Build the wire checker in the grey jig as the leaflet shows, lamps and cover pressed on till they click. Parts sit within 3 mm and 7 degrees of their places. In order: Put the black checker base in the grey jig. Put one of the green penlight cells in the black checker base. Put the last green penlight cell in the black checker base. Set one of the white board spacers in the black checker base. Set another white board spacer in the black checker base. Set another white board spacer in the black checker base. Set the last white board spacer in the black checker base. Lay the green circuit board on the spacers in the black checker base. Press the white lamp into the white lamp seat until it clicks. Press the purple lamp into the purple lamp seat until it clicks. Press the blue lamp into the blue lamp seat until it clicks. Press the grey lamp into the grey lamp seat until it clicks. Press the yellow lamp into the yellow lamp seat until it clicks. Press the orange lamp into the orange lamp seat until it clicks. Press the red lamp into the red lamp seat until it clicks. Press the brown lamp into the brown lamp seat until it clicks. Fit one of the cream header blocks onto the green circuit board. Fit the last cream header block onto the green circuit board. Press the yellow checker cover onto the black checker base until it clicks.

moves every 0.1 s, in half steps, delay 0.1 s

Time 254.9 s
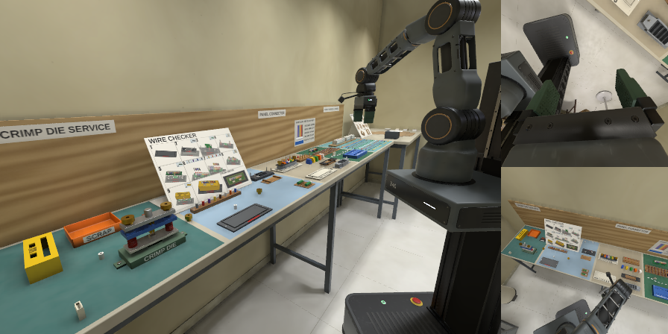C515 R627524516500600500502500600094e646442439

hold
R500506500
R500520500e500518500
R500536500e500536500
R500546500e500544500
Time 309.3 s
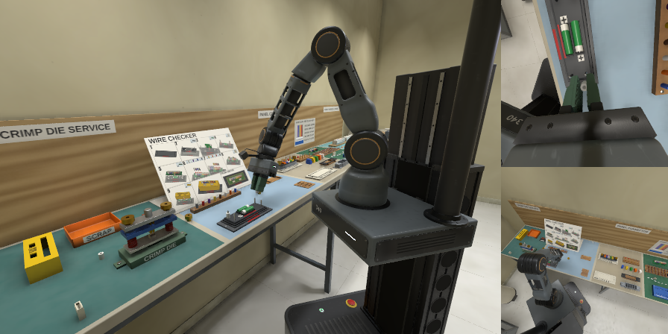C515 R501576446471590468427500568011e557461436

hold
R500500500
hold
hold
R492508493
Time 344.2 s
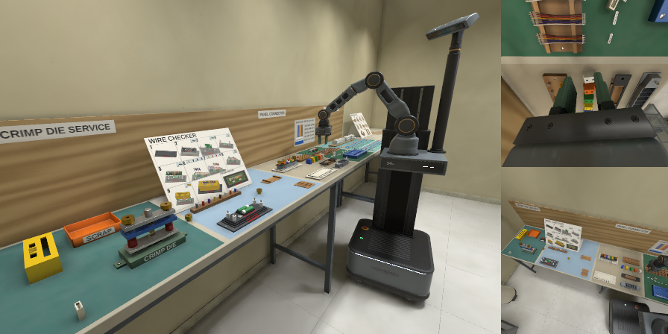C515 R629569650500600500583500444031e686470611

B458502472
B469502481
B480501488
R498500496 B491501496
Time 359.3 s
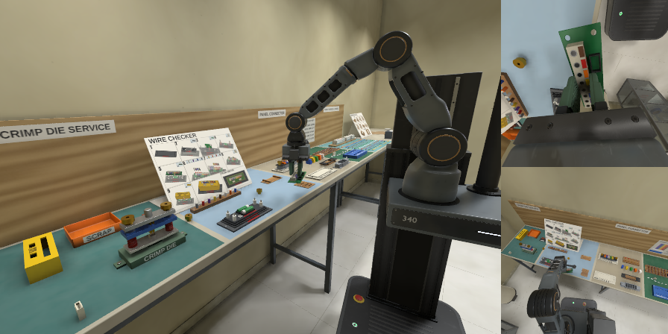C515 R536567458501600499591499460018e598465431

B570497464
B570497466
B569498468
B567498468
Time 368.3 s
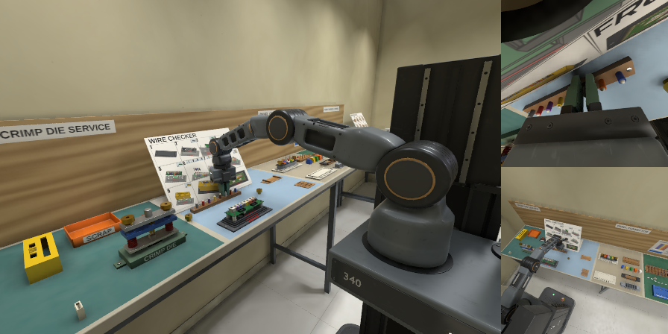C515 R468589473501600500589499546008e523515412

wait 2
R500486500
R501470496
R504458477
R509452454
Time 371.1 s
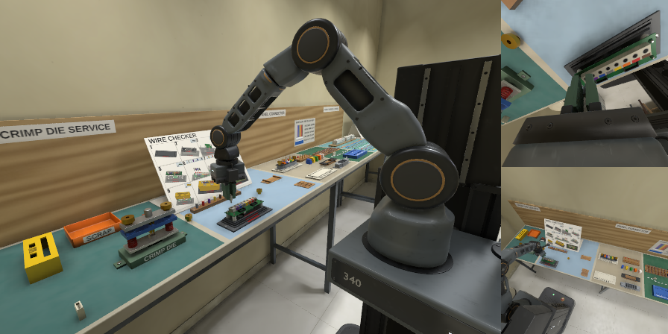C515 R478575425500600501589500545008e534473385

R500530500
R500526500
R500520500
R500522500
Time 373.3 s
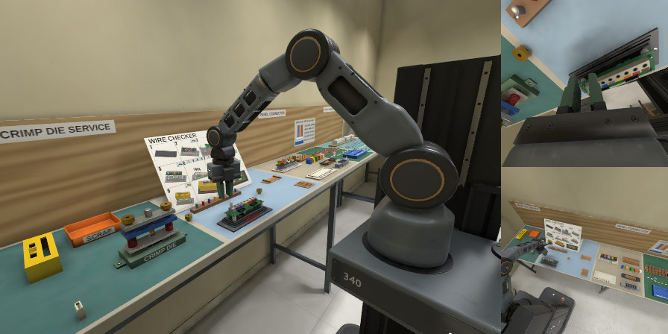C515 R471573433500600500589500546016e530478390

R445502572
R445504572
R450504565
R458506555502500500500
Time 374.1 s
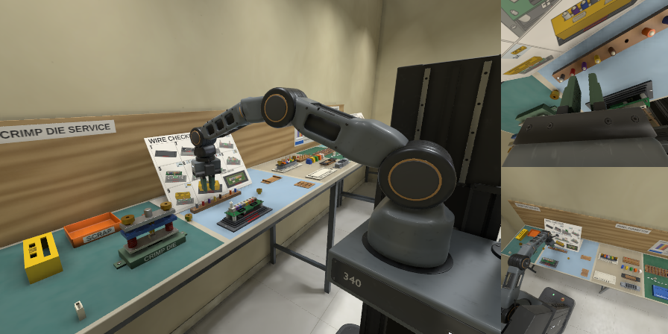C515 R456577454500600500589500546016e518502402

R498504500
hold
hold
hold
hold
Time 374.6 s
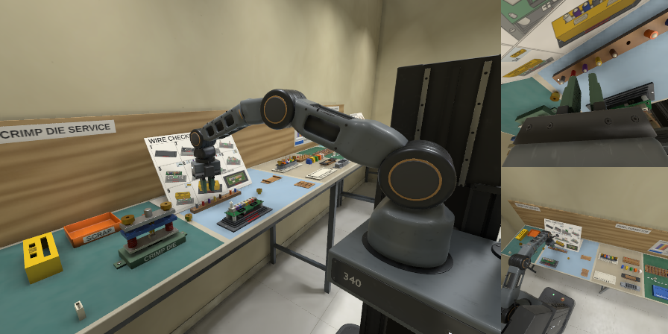C515 R455578454500600500589500546016e518503402

R496518511
R491534522
R493538519
R496534511
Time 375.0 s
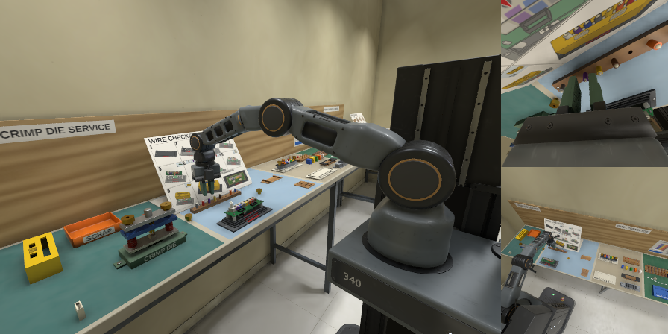C515 R454583457500600500589500546016e517510404

R497532505
R498528502
R500516498
R500504498
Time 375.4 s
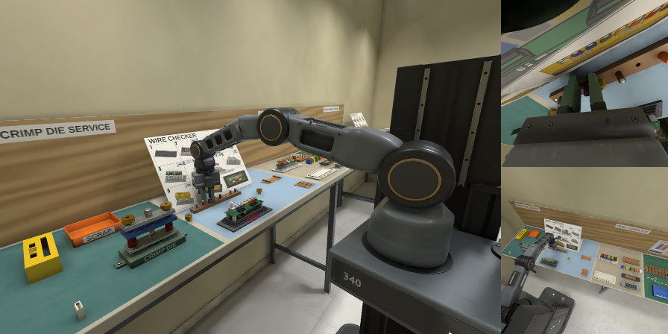C515 R454589457500600500589500546016e516514405

hold
R500500500500500500483
hold
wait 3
R500500500
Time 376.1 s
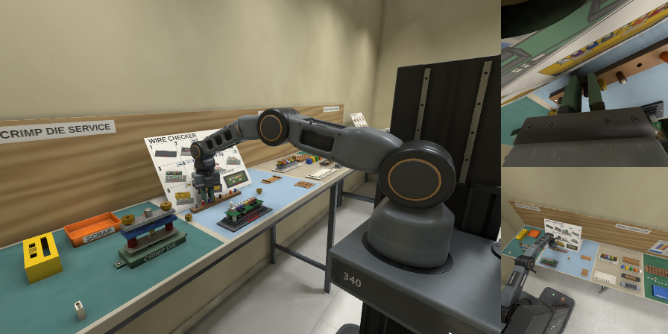C515 R454589457500600500589500546009e516514405

hold
hold
R500486500
R502470498500502500500
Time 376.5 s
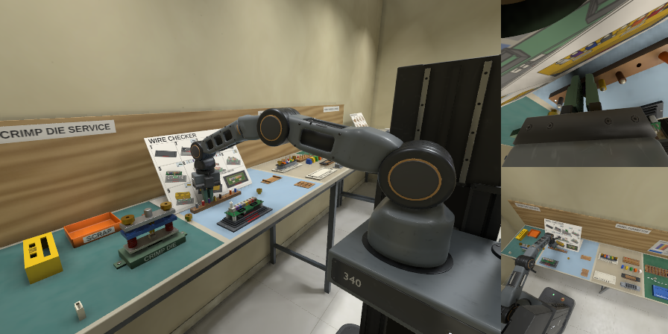C515 R454588457500600500589500546008e516513405

R511462490500512500500
R519464481500524500500
R524464474500530500500
R527468469500532500500
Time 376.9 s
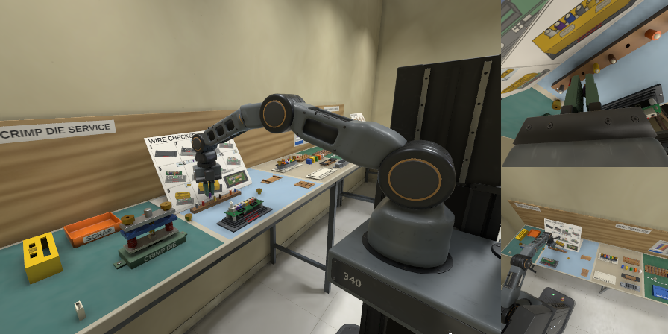C515 R457580454500600500595500531008e519502402

R526474471500534500500
R524478474500534500500
R526478471498532498500
R527478469498532500500
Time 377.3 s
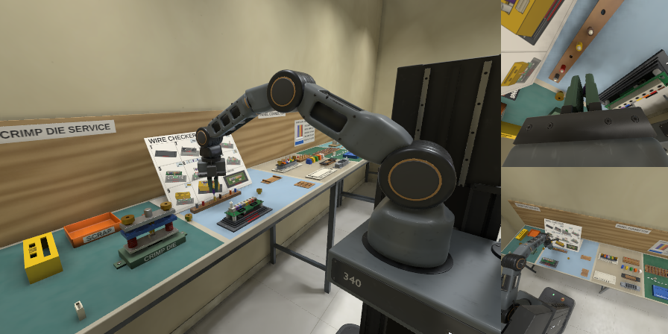C515 R463575447500600500600500506008e523490398

R529480469500534500500
R531480467500534500500
R531478467500532500500
R531478469500532500500
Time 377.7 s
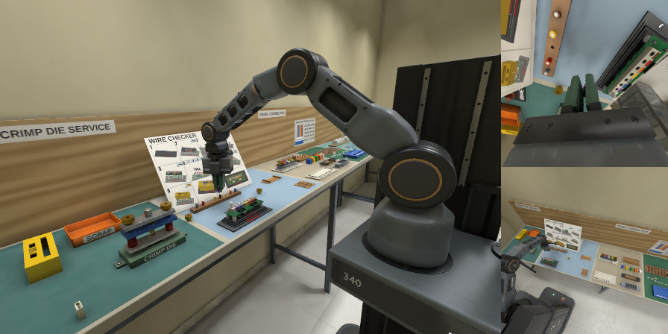C515 R470570440500600500598500480008e529481392

R531480467500534498500
R531480467500534498500
R529480467500532500500
R527482469500530500500
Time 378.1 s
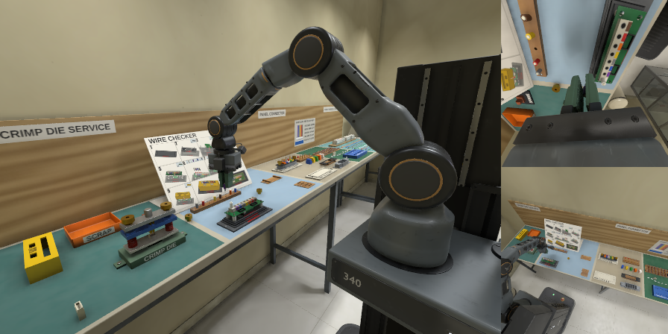C515 R476566434501600501591500459008e533475388

R521496478498522500500
R512510488498512500500
R503512495
R500508498
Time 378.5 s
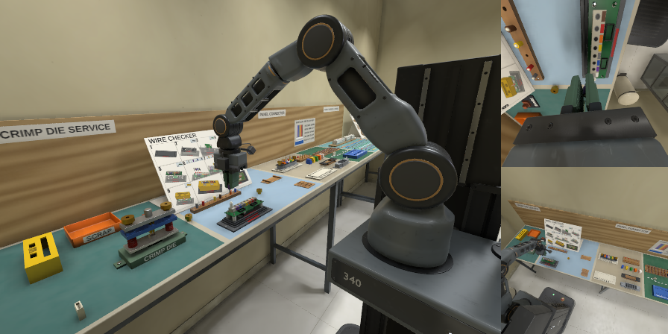C515 R480566430500600500584499446008e537471385

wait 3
R500500500
hold
hold
R515520491502500500500
R526538484
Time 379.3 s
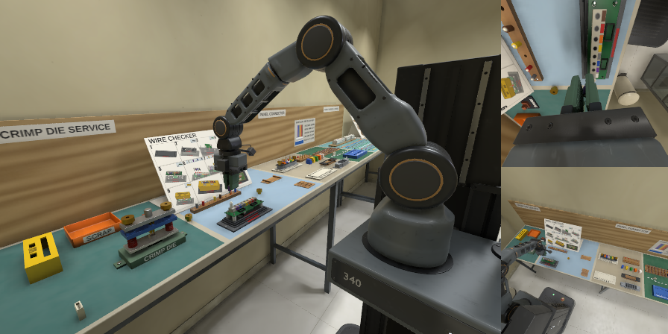C515 R480567429500600500584500446008e537471385

R518540487
R506534497
R500532500
R500530500
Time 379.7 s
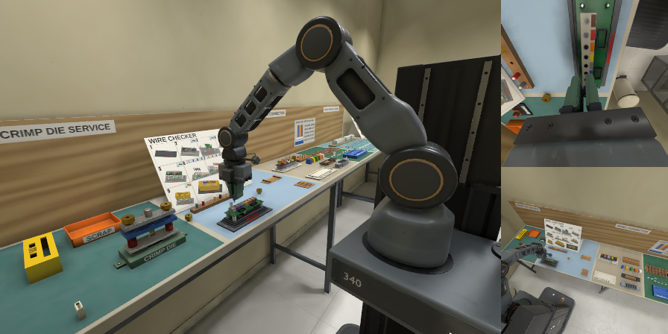C515 R483575427501600501584500446008e536472386

R500526500
R500522500
R500522500
R500528500
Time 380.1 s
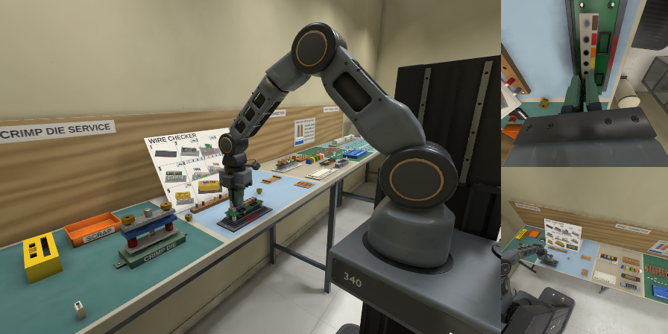C515 R483579427500600500584500446008e534474387

R500528500
R500524500502500500510
R500510500502500500508
R500500500
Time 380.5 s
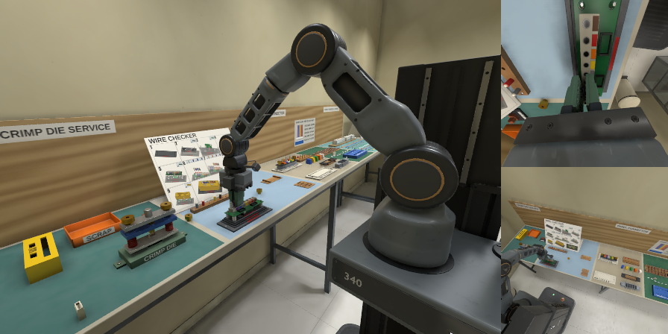C515 R483580427499600500585501447008e534474387

R500498500
hold
R500498500
hold
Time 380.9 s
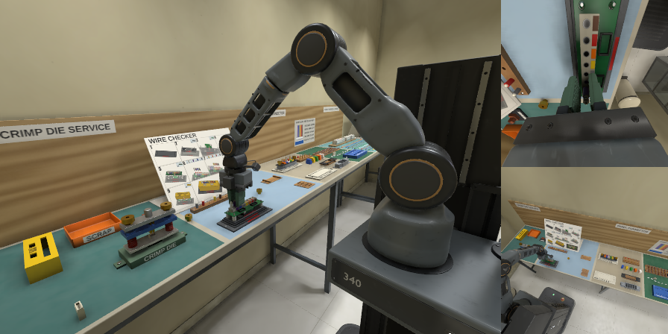C515 R483579427500600501584501446017e535473387

hold
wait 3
R500482500
R501468504
R499468531
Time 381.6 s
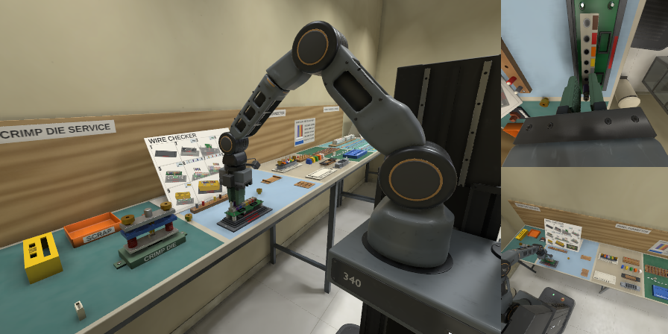C515 R483576428500600501584501446017e536472386

R494478562
R492490584
R491498595
R492502599
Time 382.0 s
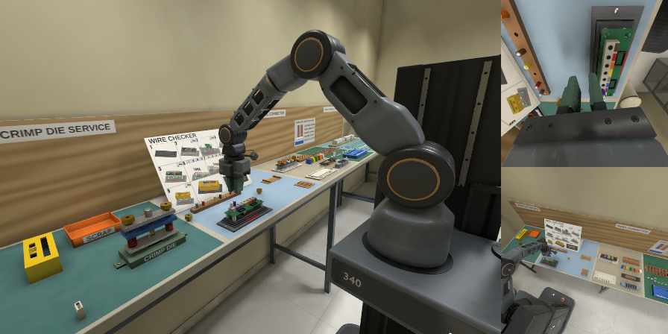C515 R482573445500600501584500446017e534478394

R492502599
R492502599500500500500
R492502599
R493504592500502500500
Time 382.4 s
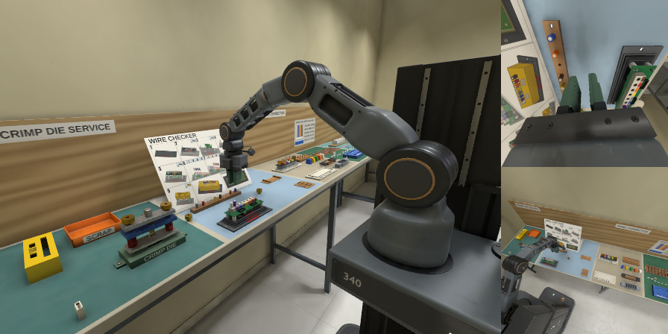C515 R480574467500600500584500447017e531491406

R493504582
R495512554
R496518527
R498514511
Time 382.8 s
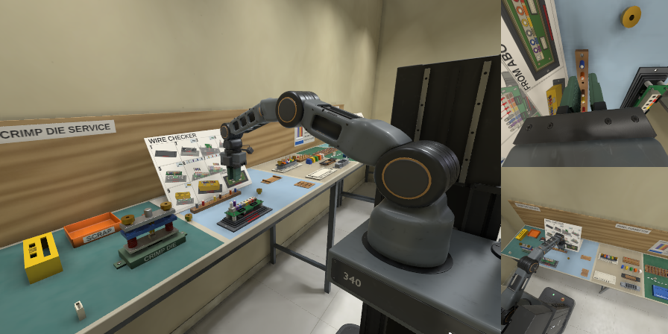C515 R479576479500600500584500446017e529505414

R499508504
R498504500
hold
hold
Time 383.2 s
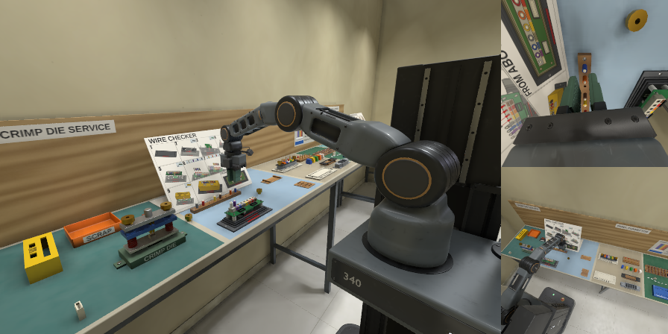C515 R479578480500600500584500446017e529506414

R500500500
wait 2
R508516509
R513534518
R513538518
R508534511
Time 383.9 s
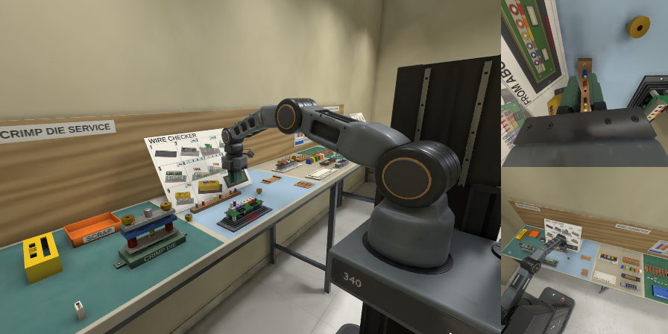C515 R480582482500600500584500446017e529510416

R503532504
R500530502
R500518500
hold
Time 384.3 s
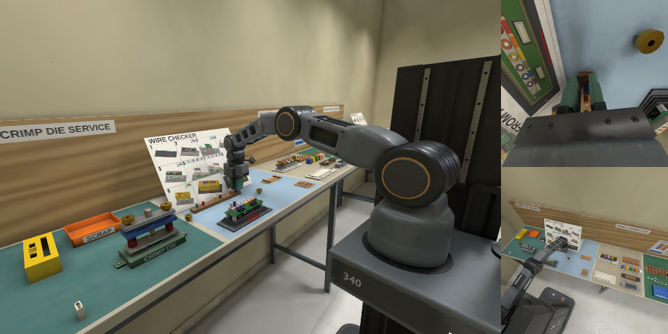C515 R481589483500600500584500446017e529514417

hold
R500500500500500500483
hold
hold
hold
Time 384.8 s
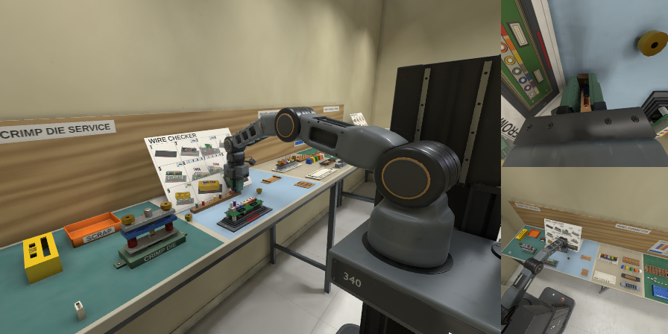C515 R481589483500600500584500446010e529514417

hold
hold
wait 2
R500486500
R501470496
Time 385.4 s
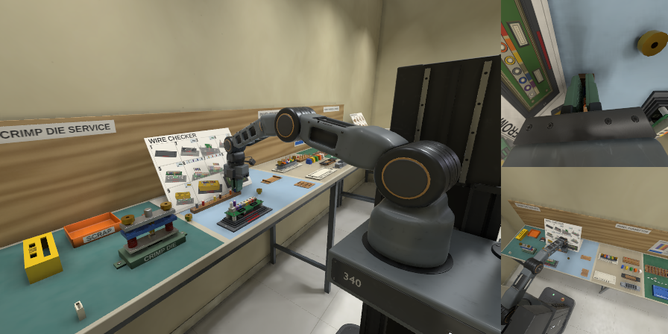C515 R481589483500600500584500446008e529513417

R500456476500498500500
R500452451500496500500
R500454427500492500500
R502460411500490500500
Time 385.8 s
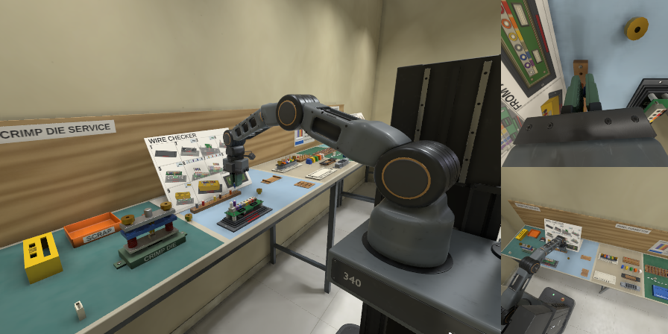C515 R481579476500600501585501448008e531497411

R500466403500490498500
R500470401498490498500
R500472401498490498500
R500472401498490500500
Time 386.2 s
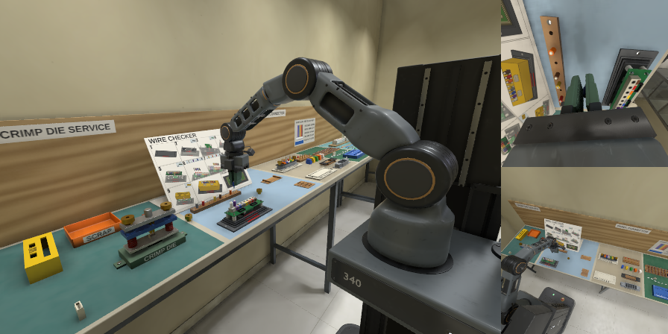C515 R481572454500600500589500455008e534481397

R499474407500492500500
R501480417500492498500
R501496441
R499510468498498500500
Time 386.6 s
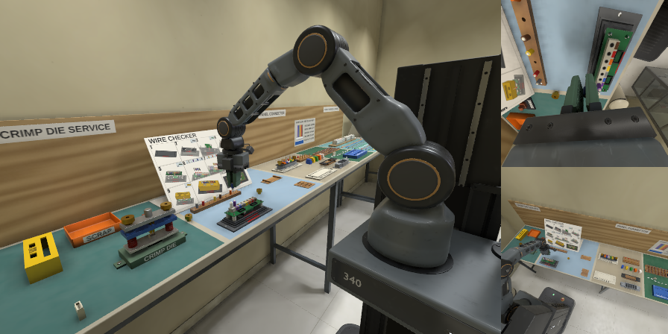C515 R482567435501600501592500460008e537472387

R498512486
R499508496
hold
R500502502
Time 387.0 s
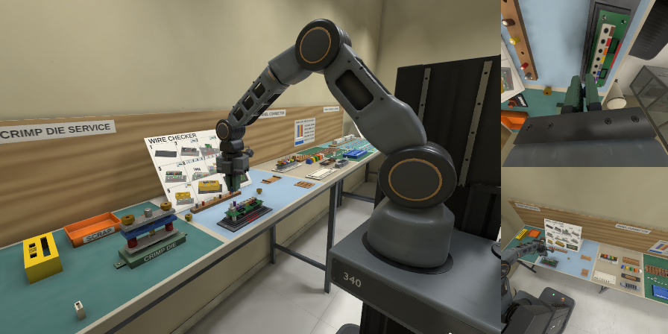C515 R481569432500600500592500461008e537472387

hold
hold
R500500500
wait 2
R517508493
R530518487502500500500
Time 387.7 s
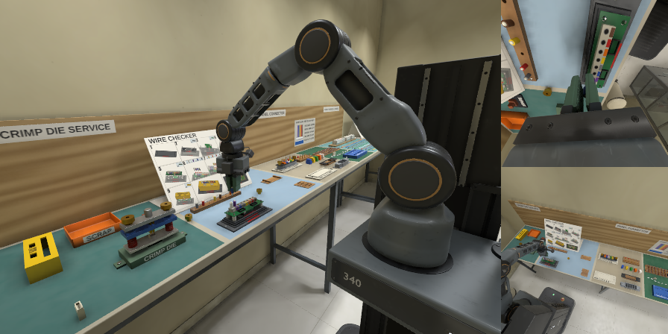C515 R483570432500600500592500461008e537472387

R523526490
R506530497
R500532500
R500530500
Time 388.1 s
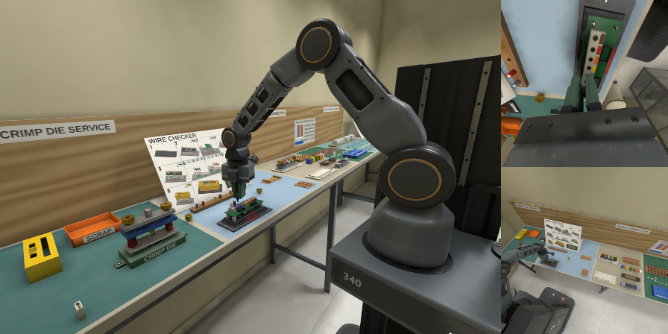C515 R486576430501600501592500461008e537472388

R500526500
R500522500
R500522500
R500528500
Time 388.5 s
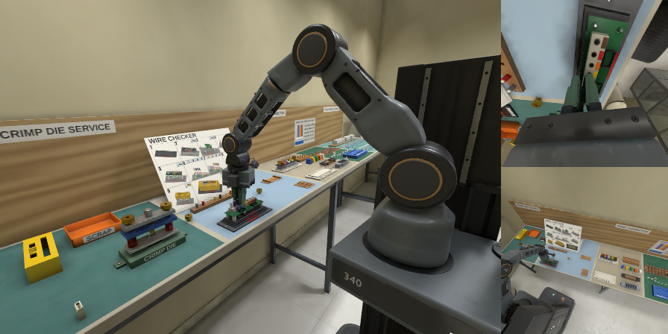C515 R486579430500600500592500461008e535474389

hold
R500524500502500498510
R500510500502500498508
R500500500
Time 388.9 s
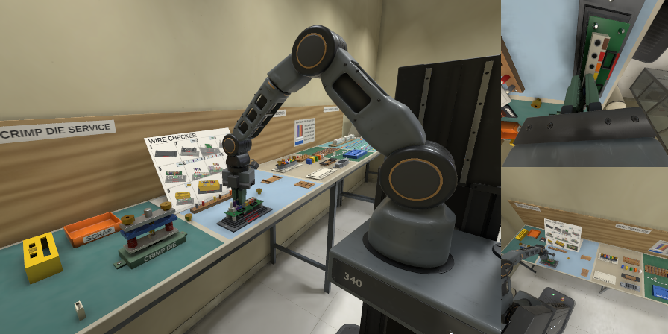C515 R486580430500600500592500461010e535474389

R500498500
hold
hold
hold
R500498500
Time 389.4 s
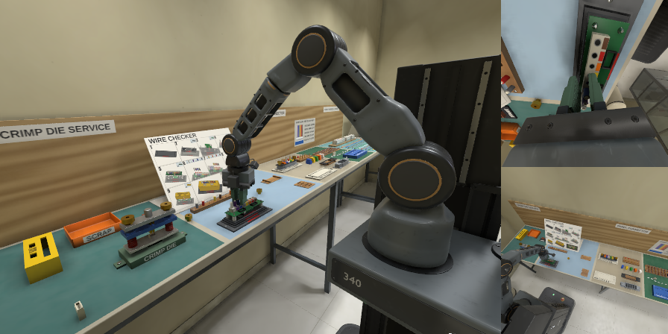C515 R486580430501600501592500461017e535474389

hold
hold
hold
R500482500
R496466501500498500500
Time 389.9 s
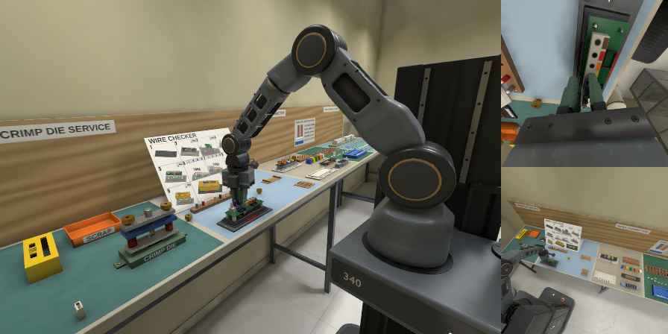C515 R486578431501600501592500461017e536473388

R479462508500490500500
R456466515500480500500
R446476517500472500500
R446488517500468500500
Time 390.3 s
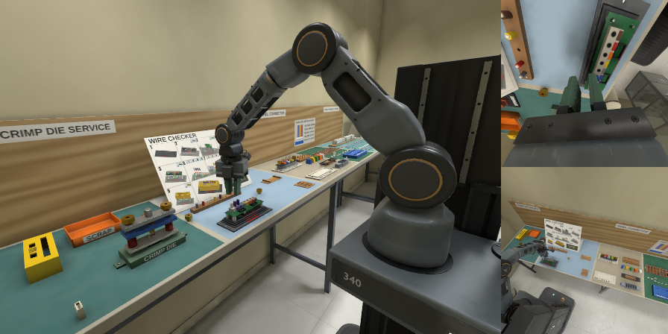C515 R478571433500600501597500474017e534474388

R440494520500466500500
R433498523500466500500
R431500523500468500500
R431500523500468500500
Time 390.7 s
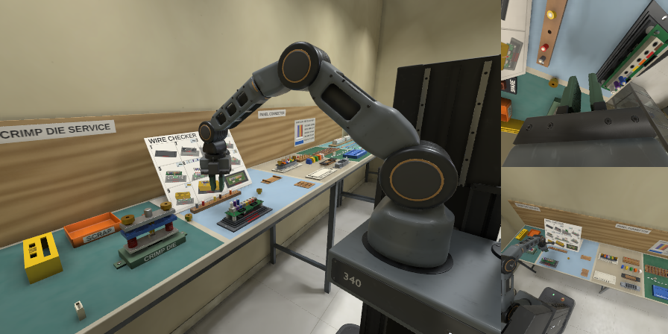C515 R465570437501600501600499497017e528481391

R436500521498466500500
R444504517498468500500
R448514517500472502500
R452522516500478502500
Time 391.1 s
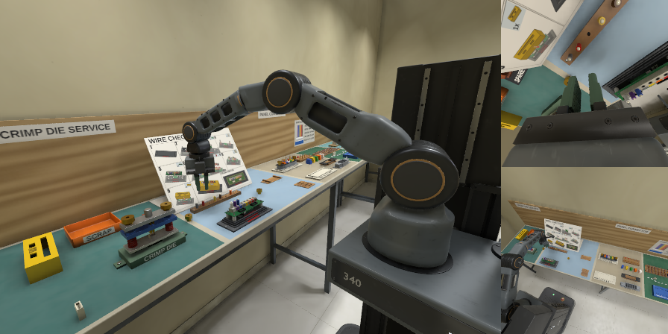C515 R450572442500600500597500524017e517497396

R467528511500488500500
R487528504
R496518501500498502500
R498508500
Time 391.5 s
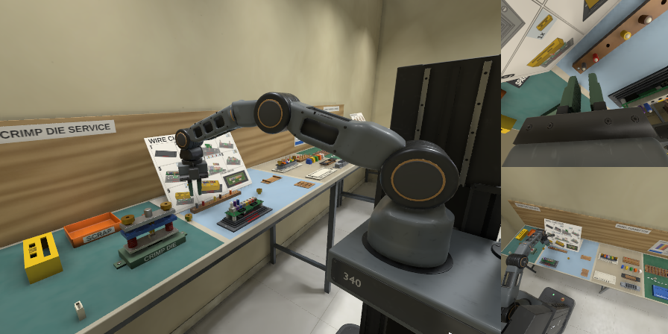C515 R446577443500600500595500530017e514505397

R500504500
R502502500
hold
R500500500
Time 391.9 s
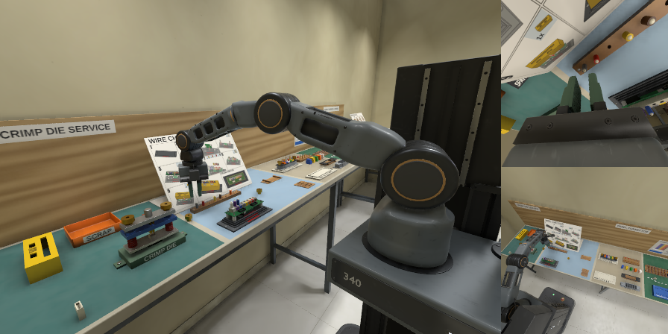C515 R446578443500600500595500530017e514505397

hold
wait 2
R496518511
R493534521
R495538521
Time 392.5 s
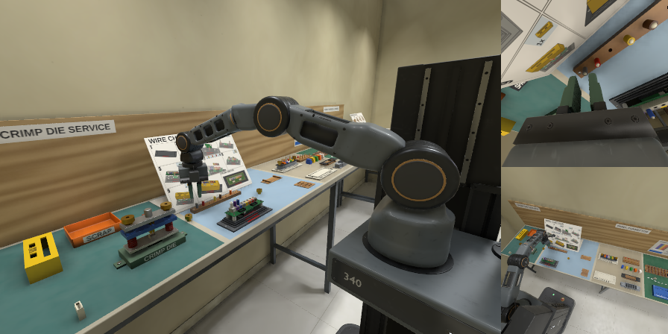C515 R445581446500600500595500530017e513510399

R496532513502500500500
R499530504
R498530502
R500518500
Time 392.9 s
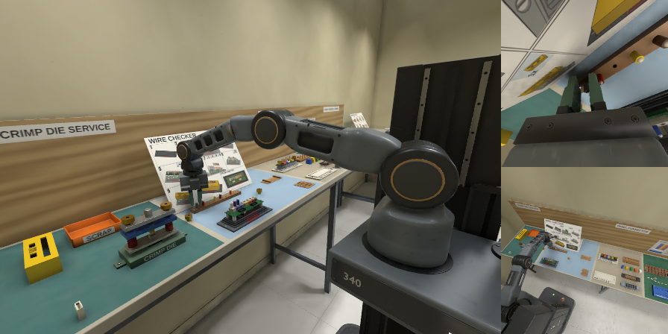C515 R445589447500600500595500530017e512516400

hold
hold
R500500500500500500483
hold
hold
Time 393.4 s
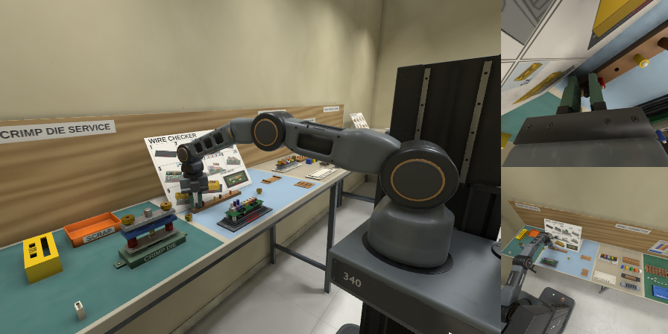C515 R445589447500600500595500530017e512516400

hold
hold
hold
hold
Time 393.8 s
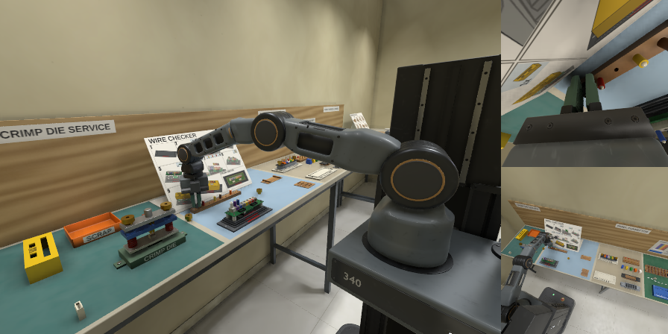C515 R445589447500600500595500530008e512516400

hold
R500486500
R504470499500502500500
R523456492500510500500
R546450484500518500500
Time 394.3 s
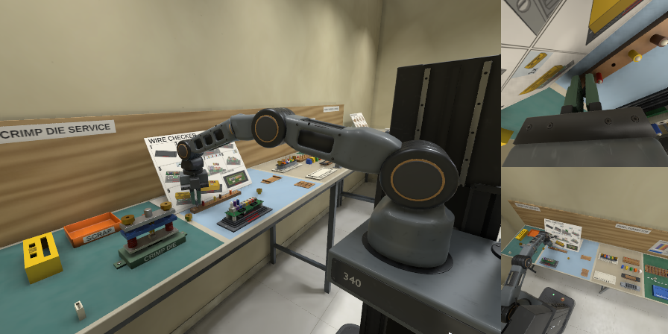C515 R447584447500600500596500527008e513509399

R567450477500526500500
R578456471500534500500
R588462467500536500500
R594464466500536498500
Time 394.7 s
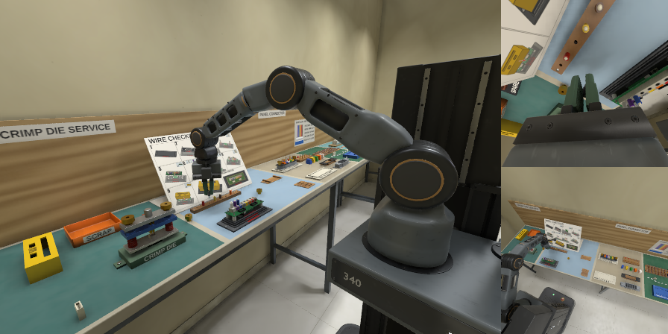C515 R463574441500600501600500503008e525486394

R594466468498536498500
R586470470498532500500
R563488477500522500500
R534506486500514498500
